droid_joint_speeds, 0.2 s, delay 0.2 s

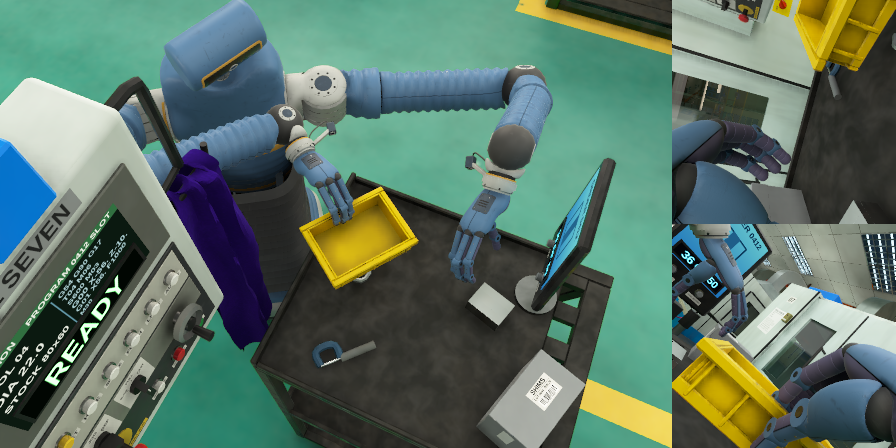R joints 132 8 -85 129 -137 92 -76, 468 253 142, 61 28 -74, 67 31 68, 8, tips 15 25 145, 22 49 142, 6 47 142, -10 52 137. L joints 89 87 -45 116 102 -66 -28, 611 513 144, 49 10 -87, -57 79 -22, 102, tips 15 18 141, 23 -100 142, 6 -100 142, -10 -100 138. Torso joints 228. Camera 1057 198 1209, -47 3 -88, 12 99 -3

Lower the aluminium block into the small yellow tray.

[0.00, 0.00, 0.00, 0.00, 0.00, 0.00, 0.00, 1.00, 0.000, 0.000, 0.000, 0.000, 0.000, 0.000, 0.000, 0.000, 0.000, 0.000, 0.000, 0.000, -0.03, -0.07, -0.04, -0.02, -0.26, -0.05, 0.04, 0.12, 0.000, 0.000, 0.000, 0.000, 0.000, 0.000, 0.000, 0.000, 0.000, 0.000, 0.000, 0.000, 0.000]
